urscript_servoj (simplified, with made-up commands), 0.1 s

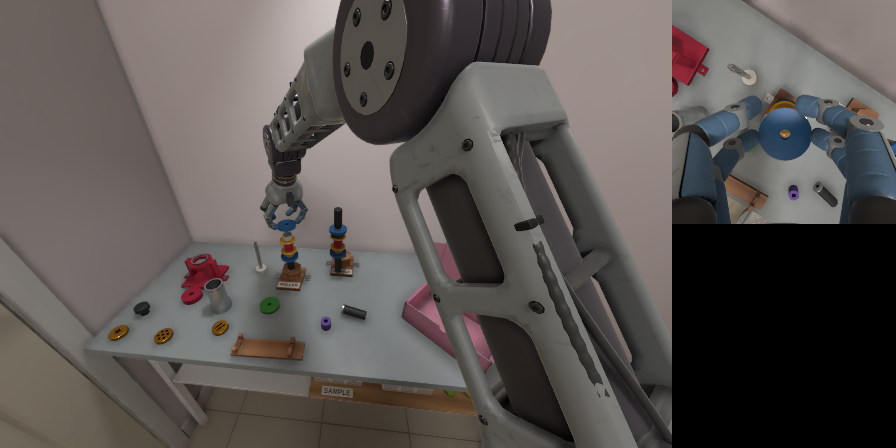R joints -34 34 81 0 44 91, 890 406 1018, 29 20 -93, 56 -83 0, 29, tips 19 -27 146, 18 18 145, -18 34 147, -18 -33 147. Torso joints 366. Base. Camera 317 198 1360, 85 8 -52, 9 -100 0
servoj([-0.6004, 0.5940, 1.4118, 0.0002, 0.7710, 1.5798])
rq_move(196)
set_thumb([0.019, -0.027, 0.146])
set_index([0.018, 0.018, 0.145])
set_middle([-0.018, 0.034, 0.147])
set_ring([-0.018, -0.033, 0.147])
set_torso([0.366])
set_base([0.000, 0.000, 0.0000])

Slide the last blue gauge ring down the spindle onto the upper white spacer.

servoj([-0.5997, 0.6180, 1.3836, 0.0007, 0.7734, 1.5791])
rq_move(198)
set_index([0.018, 0.018, 0.144])
set_middle([-0.018, 0.023, 0.145])
set_ring([-0.018, -0.022, 0.145])
